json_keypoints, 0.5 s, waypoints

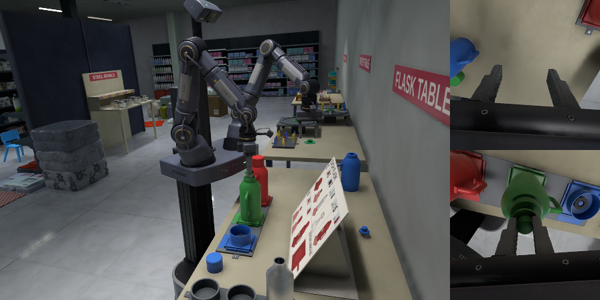R 341 -112 245, 0 0 -100, 70 -72 0, 19. L 408 251 307, -1 0 -100, -83 -56 1, 60. Base. Camera 1062 -987 690, -67 68 -30, 73 68 -6
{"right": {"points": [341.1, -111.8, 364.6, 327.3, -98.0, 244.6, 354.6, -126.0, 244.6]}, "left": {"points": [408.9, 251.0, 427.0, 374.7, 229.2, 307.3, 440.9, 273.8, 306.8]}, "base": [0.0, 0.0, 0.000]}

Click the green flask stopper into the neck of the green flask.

{"right": {"points": [340.6, -111.9, 343.1, 330.5, -101.6, 223.1, 350.9, -122.5, 223.1]}, "left": {"points": [408.8, 251.3, 426.7, 374.7, 229.4, 306.9, 440.8, 274.1, 306.5]}, "base": [0.1, 0.0, -0.001]}
